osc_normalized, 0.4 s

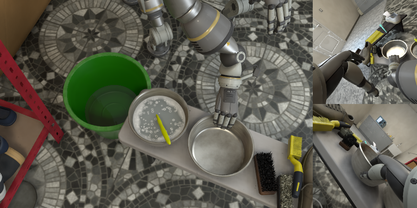R 663 -154 30, 25 -19 -95, 84 -45 31, 0, tips 14 39 105, 18 49 106, 2 48 105, -10 48 101, -22 51 92. L 543 -48 336, 0 0 -100, -100 0 0, 81, tips 13 10 103, 18 -89 104, 3 -89 105, -11 -90 102, -24 -88 86. Camera 971 -497 1052, -40 16 -90, 40 92 -1

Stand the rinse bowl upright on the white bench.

[0.000, 0.000, 0.000, 0.000, 0.000, 0.000, 1.00, 0.000, 0.000, 0.000, 0.000, 0.000, 0.000, 0.000, 0.000, 0.000, 0.000, 0.000, 0.000, 0.000, 0.000, 0.000, 0.068, 0.231, 0.105, 0.000, 0.000, 0.000, -1.00, 0.000, 0.000, 0.000, 0.000, 0.000, 0.000, 0.000, 0.000, 0.000, 0.000, 0.000, 0.000, 0.000, 0.000, 0.000]
